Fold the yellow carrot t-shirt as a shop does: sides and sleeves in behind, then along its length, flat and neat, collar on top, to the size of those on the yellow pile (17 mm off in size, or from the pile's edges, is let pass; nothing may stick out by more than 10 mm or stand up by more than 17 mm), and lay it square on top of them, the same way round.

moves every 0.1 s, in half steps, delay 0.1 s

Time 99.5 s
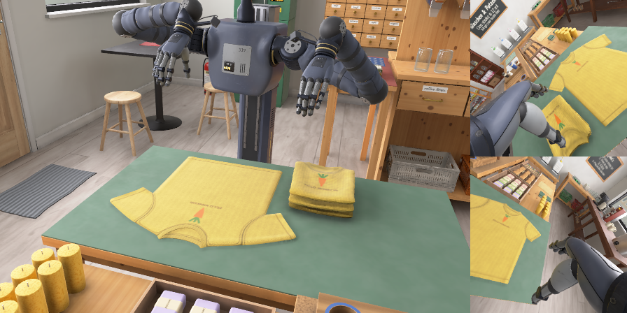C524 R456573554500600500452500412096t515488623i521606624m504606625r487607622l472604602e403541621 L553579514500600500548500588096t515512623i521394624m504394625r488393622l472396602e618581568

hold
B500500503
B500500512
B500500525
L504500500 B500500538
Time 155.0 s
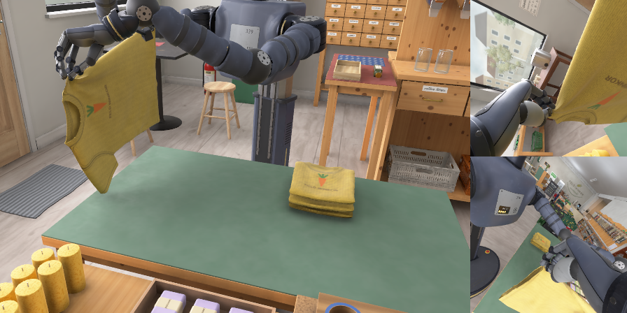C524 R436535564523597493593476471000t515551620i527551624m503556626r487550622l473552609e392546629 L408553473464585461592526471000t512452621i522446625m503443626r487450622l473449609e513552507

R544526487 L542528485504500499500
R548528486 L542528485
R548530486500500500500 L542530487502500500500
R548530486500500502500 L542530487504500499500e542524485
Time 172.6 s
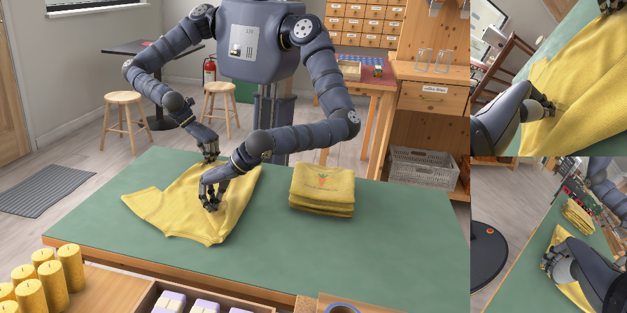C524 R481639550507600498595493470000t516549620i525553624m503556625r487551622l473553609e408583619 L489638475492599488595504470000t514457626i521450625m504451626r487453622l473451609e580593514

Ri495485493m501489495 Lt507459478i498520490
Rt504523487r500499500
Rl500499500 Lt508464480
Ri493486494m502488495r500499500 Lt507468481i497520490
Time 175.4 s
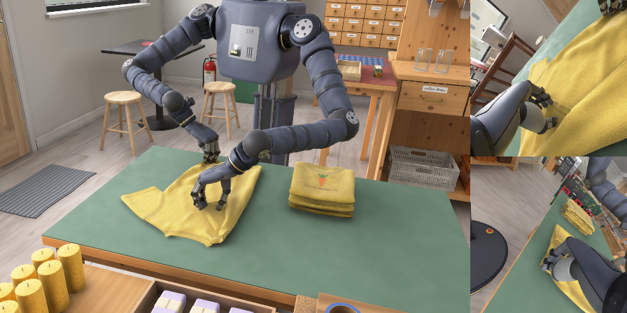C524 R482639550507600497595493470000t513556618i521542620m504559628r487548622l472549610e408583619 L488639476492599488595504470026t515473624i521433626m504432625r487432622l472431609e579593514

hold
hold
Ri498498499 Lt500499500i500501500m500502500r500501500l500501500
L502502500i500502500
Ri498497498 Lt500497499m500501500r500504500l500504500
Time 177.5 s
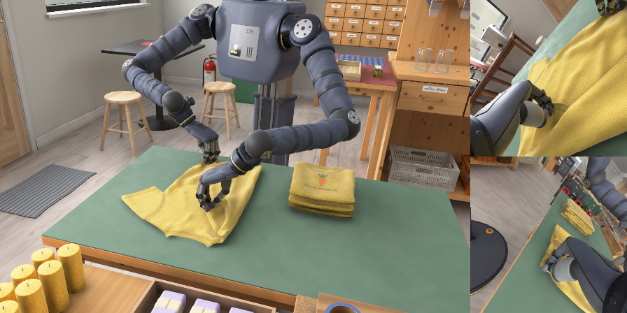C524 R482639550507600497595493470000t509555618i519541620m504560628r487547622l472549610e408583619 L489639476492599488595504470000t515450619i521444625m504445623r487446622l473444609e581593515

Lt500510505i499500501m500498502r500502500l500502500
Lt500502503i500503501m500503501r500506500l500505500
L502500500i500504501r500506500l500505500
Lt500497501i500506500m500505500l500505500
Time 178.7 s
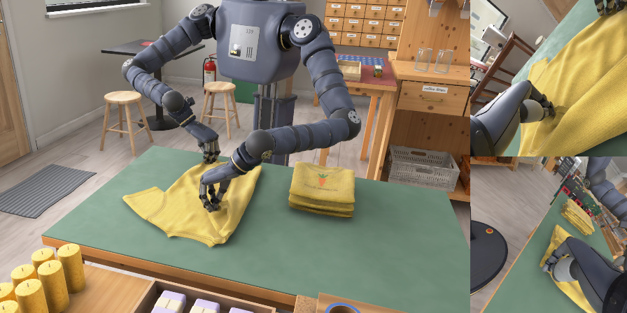C524 R482639550507600497595493470000t509556617i519541620m504560628r487547622l472549610e408583619 L489639476492599488595504470000t512455625i521451625m503452625r487453622l472451609e581593515

Lt508464480
hold
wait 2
L497494497
L493488496500500498500
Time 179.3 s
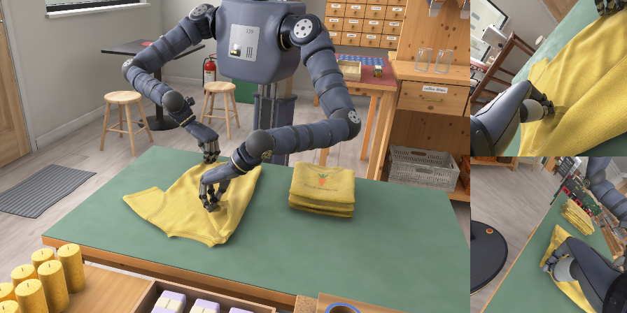C524 R482639550507600497595493470000t509556617i519541620m504560628r487547622l472549610e408583619 L489639476492599488595504470000t512450623i521451625m502451626r487453622l472451609e581593515

L491484496499500496500
L491484498499500496500
L491484498499500496500
L491486498499500496500
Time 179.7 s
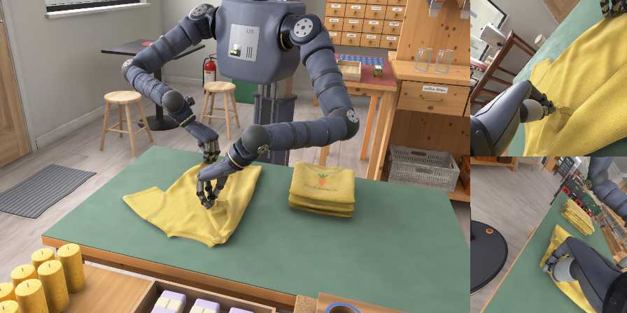C524 R482639550507600497595493470000t509556617i519541620m504560628r487547622l472549610e408583619 L488636475494599487596502471000t512450623i521452625m502451626r487453622l472451609e579592513

L496490499
Lt503507501i500498500m502499500r500497500l500496500
hold
Lt502506500i500499500m502499499
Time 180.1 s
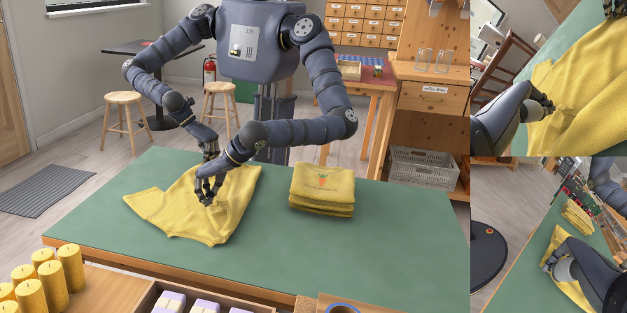C524 R482639550507600497595493470000t509556617i519541620m504560628r487547622l472549610e408583619 L487634475496599487596500471000t512451624i522450625m502451626r487452622l472450609e578591512

Lt502496498i500504499m500501499
Lt501495498
Lt501498499i500502499m499500500
Lt501500500i500501500
hold
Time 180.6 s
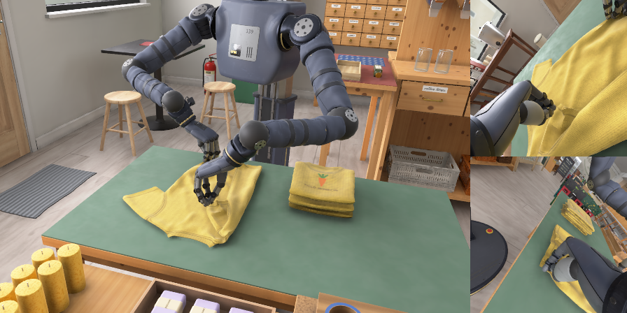C524 R482639550507600497595493470000t509556617i519541620m504560628r487547622l472549610e408583619 L487634475496599487596500471000t513454623i523449626m503450625r487450622l472447609e578591512

Lt501500499m501500500
hold
Lt500501500
Lt500499499
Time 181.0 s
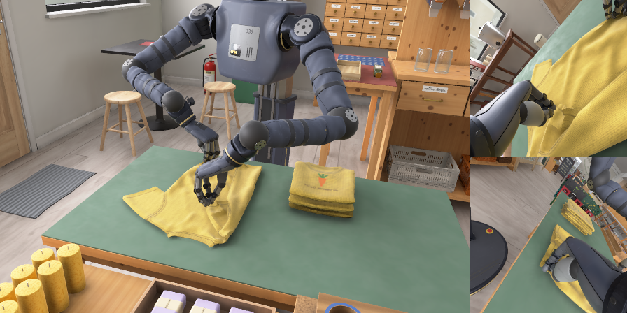C524 R482639550507600497595493470000t509556617i519541620m504560628r487547622l472549610e408583619 L487634475496599487596500471000t514455623i523449626m503450625r487450622l472447609e578591512

L500500500500502500500i500502499
L501500498500508500500t500501500i500499500m500498500r500498500l500499500
L503500497502514501500t500504501i500497501m499496501r500497500l500497500
L507500496504518501500t500511501i500491500m499491501r500492500l501494500
L507502496502520501500t500507501i501495500m499495500r500496500l500496500
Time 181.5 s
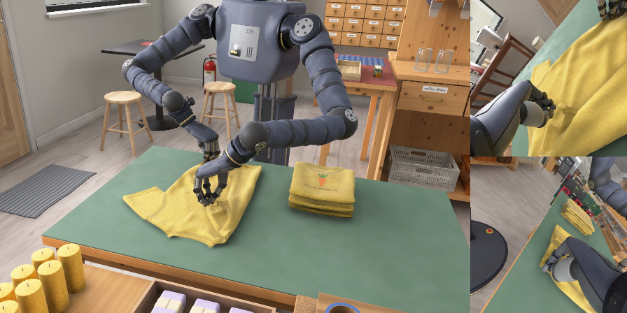C524 R482639550507600497595493470000t509556617i519541620m504560628r487547622l472549610e408583619 L487634474495599488594501465000t514457622i523447626m503448625r487448622l472446609e577591511

L507502496502520501500t500511501i500490500m501491500r500492500l499491500
L507500496502518501500t500504501i499496500m501497500r500496500l500496500
L505500497502518501500t500508500i499493499m501492500r500491500l500493500
L505502497502520501500t501502500i499499499m500498500r500497500l501497500
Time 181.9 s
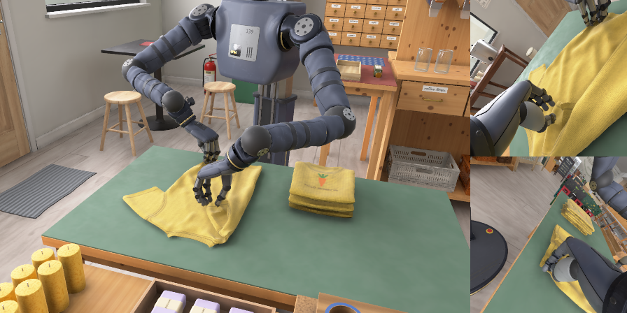C524 R482639550507600497595493470000t509556617i519541620m504560628r487547622l472549610e408583619 L489634474492599490588502453013t514467624i523439626m503440626r487441622l472438609e575590510

L503502497502520501500t501506500i499493500m500493500r500493500l500492500
L503502497504518501500t501502501i499498500m500498500r500497500l500496500
L503502497504518501500t501506501i499494500m501493500r500493500l500493500
L503502497502518501500
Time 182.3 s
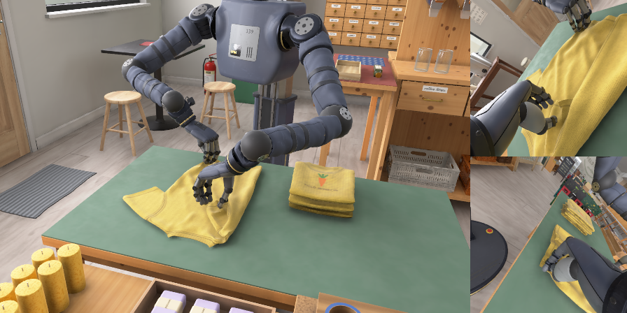C524 R482639550507600497595493470000t509556617i519541620m504560628r487547622l472549610e408583619 L490634473489599494580505440025t515473624i521433626m503433626r487433622l472431609e572589509

L502504500502514500500i500496500
L500504500
L500506500500500500500
L500510500
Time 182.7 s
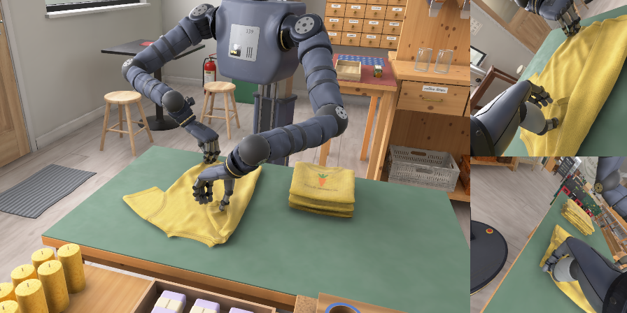C524 R482639550507600497595493470000t509556617i519541620m504560628r487547622l472549610e408583619 L490635473489599497573506432034t515477625i521429626m504428626r487428622l473426609e569588508

L502512500
L500512500
L500514500
L500514500
